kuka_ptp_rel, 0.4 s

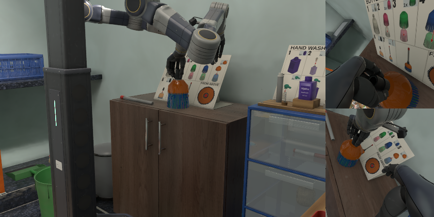R joints 81 62 -73 111 79 -79 -17, 431 -277 245, 0 0 -100, 77 63 0, 96, tips 15 -22 118, 21 115 118, 4 116 120, -12 116 116, -28 110 98. L joints -15 83 -100 61 66 -107 142, 487 -39 165, 0 0 -100, -40 -92 0, 27, tips 16 -26 124, 21 -68 125, 3 -68 125, -13 -62 122, -28 -63 109. Torso joints 649. Base. Camera -756 -1115 344, 71 68 -21, 69 -72 0

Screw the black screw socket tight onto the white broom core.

R: PTP_REL {A1 -0.25, A2 0.06, A3 0.00, A4 -0.26, A5 -0.04, A6 0.05, A7 0.01}
L: PTP_REL {A1 10.59, A2 4.48, A3 -7.42, A4 21.12, A5 -9.37, A6 17.71, A7 -21.12}
L: GRIP(11.6)
L: SET_thumb({thumb_x 1.2, thumb_y -10.1, thumb_z -6.9})
L: SET_index({index_x -0.2, index_y 4.0, index_z -1.6})
L: SET_middle({middle_x 1.0, middle_y 2.6, middle_z -0.8})
